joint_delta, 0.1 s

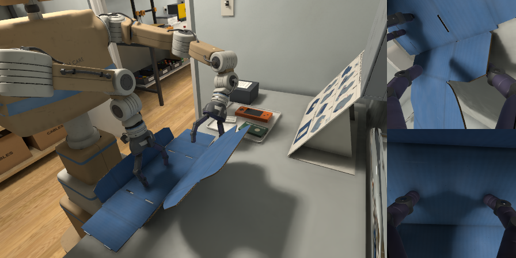R joints 95 -11 -115 79 -65 -6 90, 410 -17 19, 24 1 -97, -2 100 0, 88, tips 0 -53 147, 0 52 146. L joints 77 24 -85 44 -61 36 -7, 510 141 58, 1 -75 -67, 52 58 -63, 81, tips 0 49 146, 0 -48 146. Torso joints 460. Base. Camera 838 -389 525, -48 69 -54, 85 53 -8

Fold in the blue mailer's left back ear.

R488493489485506498494511t500498500i500509500 L501499499500500499499501t500500500i500500500 B500500500
